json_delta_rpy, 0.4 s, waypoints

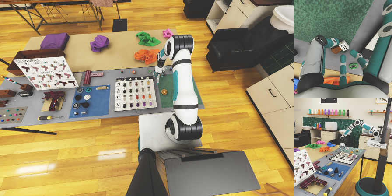R 660 -11 833, 0 0 -100, 54 84 0, 43, tips 0 -31 147, 111 -36 130, 17 24 146, -17 23 147, -111 -36 130. Base. Camera 5 181 1688, 42 -4 -90, -10 -100 0

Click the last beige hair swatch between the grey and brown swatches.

{"arm": {"position": {"x": 0.3, "y": -0.5, "z": -10.5}, "rotation": {"roll": 0.0, "pitch": -0.1, "yaw": 0.0}, "thumb": {"thumb_x": 0.0, "thumb_y": -0.3, "thumb_z": 0.1}, "index": {"index_x": 0.7, "index_y": -0.3, "index_z": -0.7}, "middle": {"middle_x": -0.3, "middle_y": 0.4, "middle_z": 0.4}, "ring": {"ring_x": 0.1, "ring_y": -0.3, "ring_z": -0.1}, "little": {"little_x": 0.3, "little_y": 0.2, "little_z": 0.0}}, "base": {"forward": 0.0, "left": 0.1, "turn_left": 0.0}}
